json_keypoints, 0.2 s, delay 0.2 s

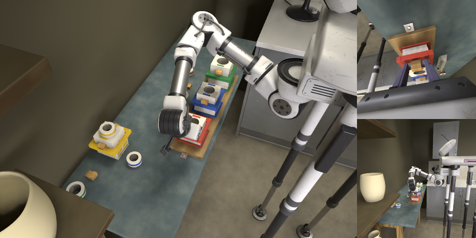R 522 150 97, -1 -58 -82, 100 0 -1, 40. Base. Camera 312 718 830, 27 -61 -74, -92 -40 0
{"arm": {"points": [523.1, 219.3, 194.4, 492.4, 149.7, 96.9, 552.3, 149.8, 96.4]}, "base": [0.0, 0.0, 0.000]}

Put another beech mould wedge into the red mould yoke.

{"arm": {"points": [526.9, 227.1, 208.6, 496.7, 157.6, 110.9, 556.6, 158.0, 110.4]}, "base": [-0.3, 0.2, 0.000]}
